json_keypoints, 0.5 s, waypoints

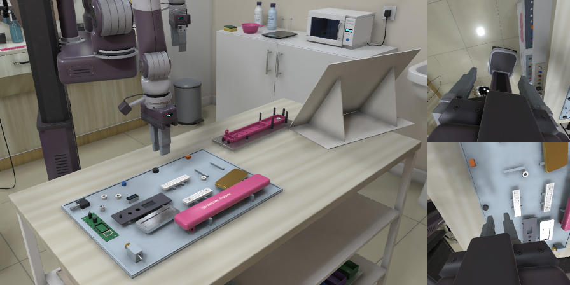R 121 -470 98, 1 1 -100, 39 -92 0, 23. L 333 107 236, 0 0 -100, 0 -100 0, 94. Base. Camera -70 -1414 572, 30 85 -43, 94 -34 0
{"right": {"points": [119.8, -471.3, 218.3, 113.0, -450.6, 98.4, 129.5, -490.0, 98.3]}, "left": {"points": [332.9, 107.4, 355.7, 332.6, 50.4, 235.7, 332.6, 164.4, 235.7]}, "base": [0.0, 0.0, 0.000]}

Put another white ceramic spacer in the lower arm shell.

{"right": {"points": [13.5, -524.9, 208.1, 5.1, -505.2, 88.2, 21.2, -544.7, 88.1]}, "left": {"points": [333.1, 107.5, 355.6, 332.8, 50.6, 235.6, 332.9, 164.6, 235.6]}, "base": [0.1, -0.1, 0.001]}
